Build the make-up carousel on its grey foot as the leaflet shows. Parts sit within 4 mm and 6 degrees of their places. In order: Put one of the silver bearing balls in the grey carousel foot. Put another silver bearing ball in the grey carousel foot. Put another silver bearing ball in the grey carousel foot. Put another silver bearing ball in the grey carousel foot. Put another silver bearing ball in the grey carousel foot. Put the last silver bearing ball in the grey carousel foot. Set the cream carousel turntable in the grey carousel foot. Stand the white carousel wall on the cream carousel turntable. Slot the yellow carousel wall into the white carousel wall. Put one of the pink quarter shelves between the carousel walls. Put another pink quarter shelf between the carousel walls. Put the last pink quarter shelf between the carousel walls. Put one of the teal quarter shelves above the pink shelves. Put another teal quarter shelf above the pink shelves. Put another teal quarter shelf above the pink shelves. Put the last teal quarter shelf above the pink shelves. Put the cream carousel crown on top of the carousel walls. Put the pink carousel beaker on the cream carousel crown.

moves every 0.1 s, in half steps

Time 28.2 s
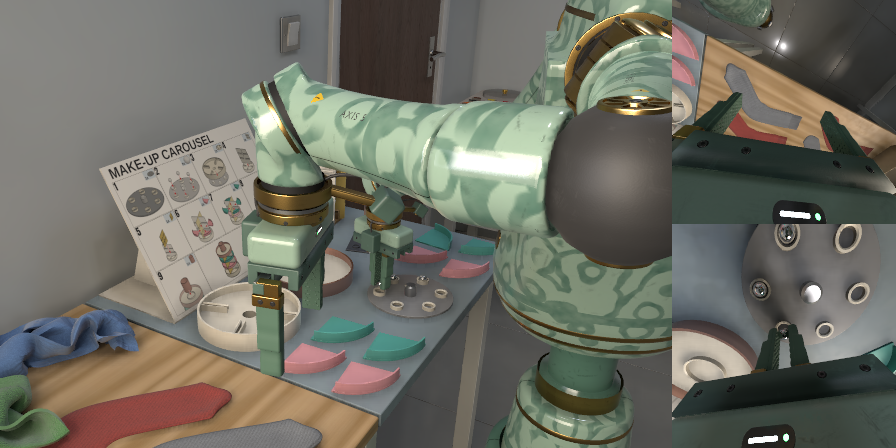C523 R526658545500600500571500429014e589591578 L492591393501600501474501403110e542530341

R500516500
R500508500
R500502500500500500511
hold
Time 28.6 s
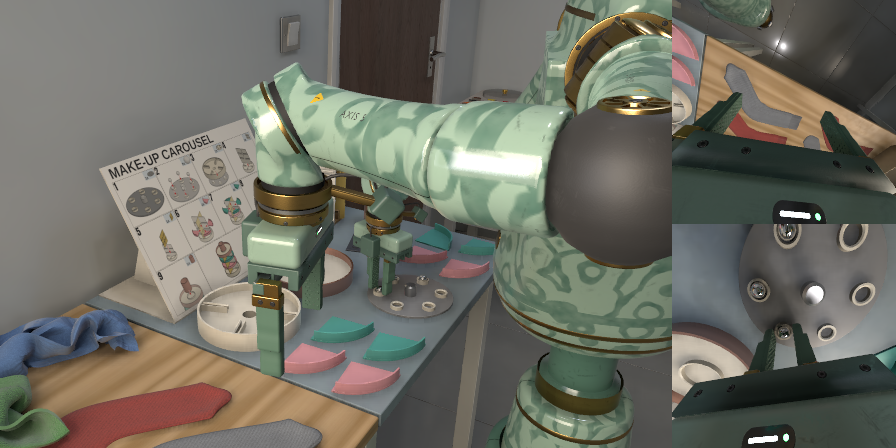C523 R525660545500600500571500429025e589591577 L492591393501600501474501403110e542530341

hold
hold
R500480500
R500464506
R496466535
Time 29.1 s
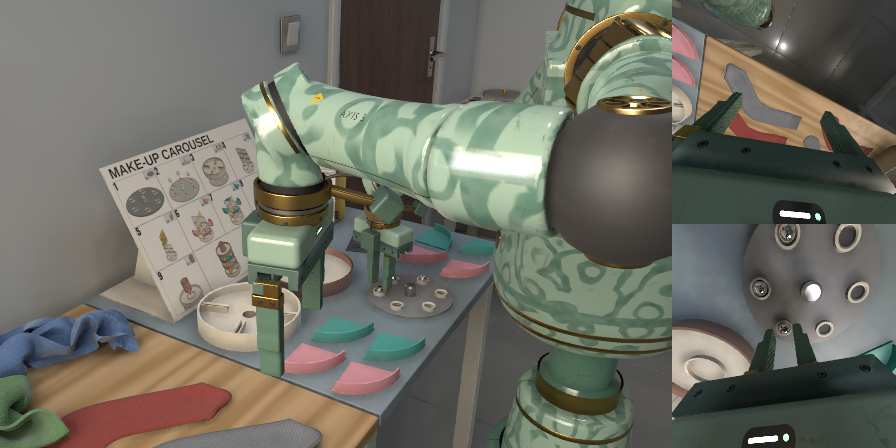C523 R525656546500600500571500429025e589590578 L492591393501600501474501403110e542530341

R491480566
R488492593
R487498607
R487500612
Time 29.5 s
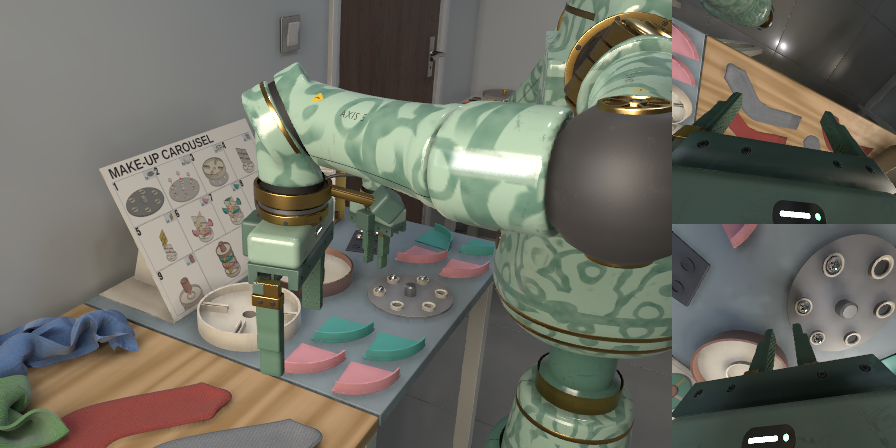C523 R523653564500600500570500429025e590584585 L492591393501600501474501403110e542530341

R485498611500502500500
R484498612
R487500612500500500500
R485500611
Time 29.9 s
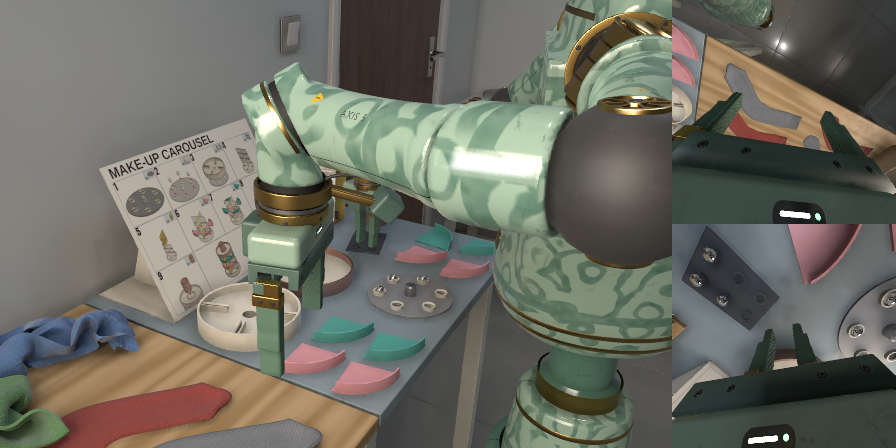C523 R520653588500600500570500429025e589579589 L492591393501600501474501403110e542530341

R487500604500500500500
R489498584
R490498559
R495500531
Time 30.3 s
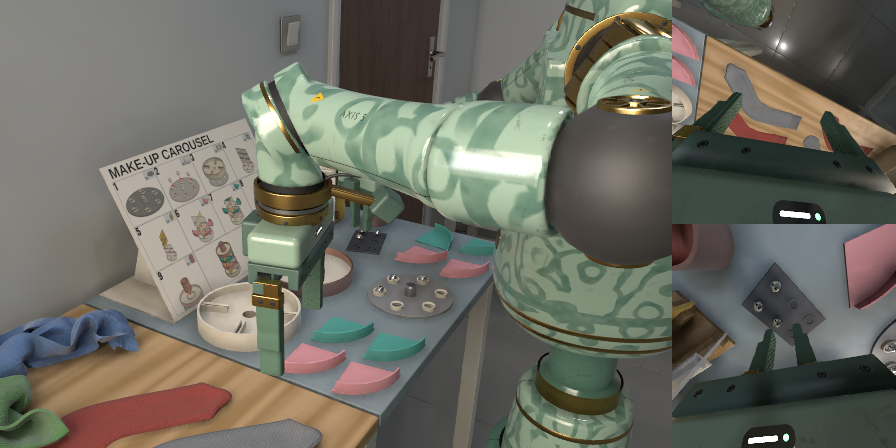C523 R517653607500600499570499428025e584577590 L492591393501600501474501403110e542530341

hold
R501500502500500500500
hold
hold
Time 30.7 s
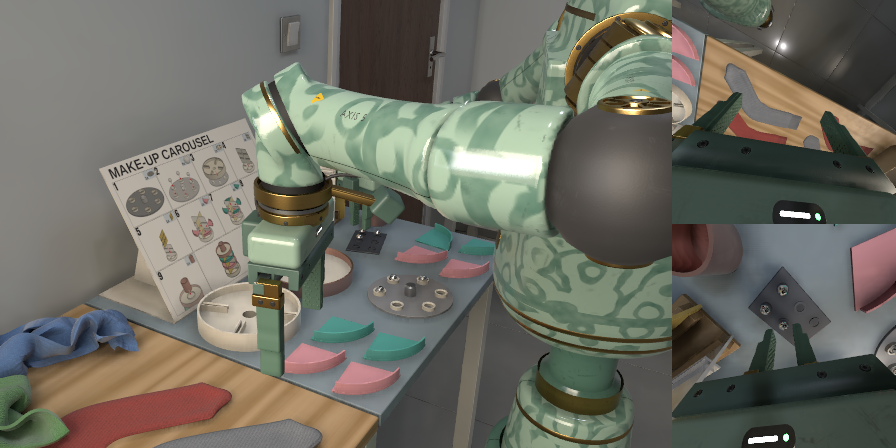C523 R517653608500600499570499428025e584577590 L492591393501600501474501403110e542530341

R499518498
R499534498501500502500
R497536497
R499526498
